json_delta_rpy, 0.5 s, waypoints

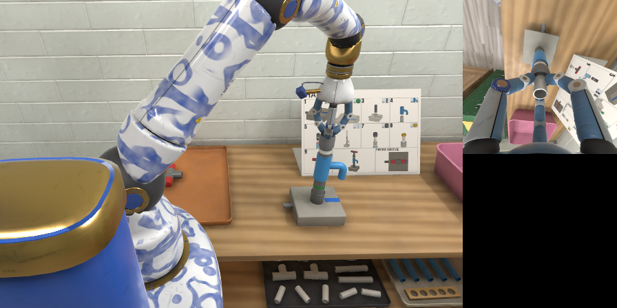R 380 -424 1042, 1 -1 -100, 94 -35 2, 18, tips 0 -18 147, 14 10 146, -15 8 146. Base. Camera -340 -144 1442, 84 -3 -54, -4 -100 -1

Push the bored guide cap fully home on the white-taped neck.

{"arm": {"position": {"x": 1.0, "y": -2.3, "z": -2.6}, "rotation": {"roll": 0.5, "pitch": 0.5, "yaw": -0.2}, "grip": 0.16, "thumb": {"thumb_x": 0.0, "thumb_y": -1.7, "thumb_z": -0.3}, "index": {"index_x": 2.0, "index_y": -0.5, "index_z": 1.3}, "middle": {"middle_x": -4.1, "middle_y": 3.5, "middle_z": 2.8}}, "base": {"forward": 0.2, "left": -0.1, "turn_left": 0.0}}
